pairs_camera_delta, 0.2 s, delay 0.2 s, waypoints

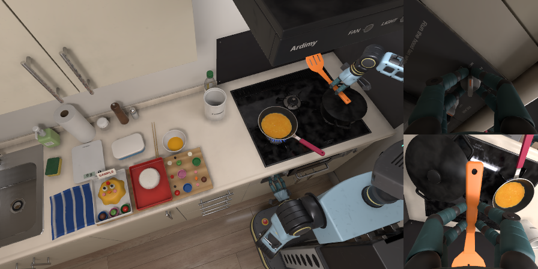R 621 -215 1092, -4 33 94, -83 52 -21, 15, tips 19 -13 130, 19 18 131, -19 15 131, -19 -14 131. L 405 240 1342, -30 -84 45, -66 -16 -74, 3, tips 20 8 129, 19 -11 130, -19 -17 131, -19 16 131. Base. Camera 2061, -5 -45 -89

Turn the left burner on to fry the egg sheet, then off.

R: position x=+1 y=+0 z=-1 rotation rx=+0.1 ry=+0.0 rz=+0.0 grip=-14 thumb thumb_x=+0 thumb_y=+25 thumb_z=-13 index index_x=+1 index_y=-42 index_z=-27 middle middle_x=+1 middle_y=-44 middle_z=-37 ring ring_x=+1 ring_y=+40 ring_z=-29 | L: position x=+1 y=-2 z=-2 rotation rx=+0.5 ry=+0.0 rz=+0.2 grip=-3 thumb thumb_x=-1 thumb_y=-6 thumb_z=-2 index index_x=+1 index_y=+22 index_z=-12 middle middle_x=+1 middle_y=+25 middle_z=-12 ring ring_x=+1 ring_y=-22 ring_z=-10 | base forward=+0 left=+0 turn_left=+0.0
